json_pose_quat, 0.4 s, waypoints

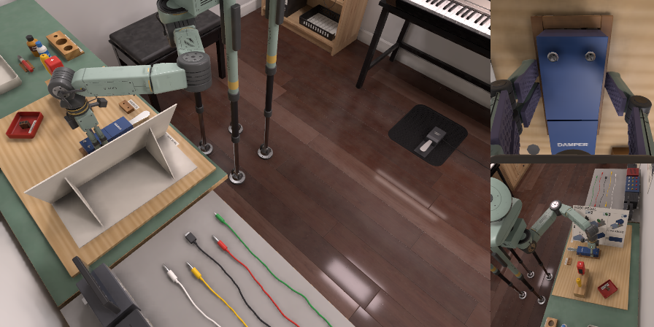R 696 108 56, 0 0 -100, -2 -100 0, 70. Base. Camera 829 976 941, -39 -42 -82, -72 69 -1
{"arm": {"position": [0.696, 0.108, 0.056], "rotation": [0.001, -1.000, 0.009, -0.001], "gripper": 0.070}, "base": [0.000, 0.000, 0.000]}

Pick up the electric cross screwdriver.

{"arm": {"position": [0.678, 0.083, 0.106], "rotation": [0.002, -1.000, 0.004, -0.020], "gripper": 0.066}}
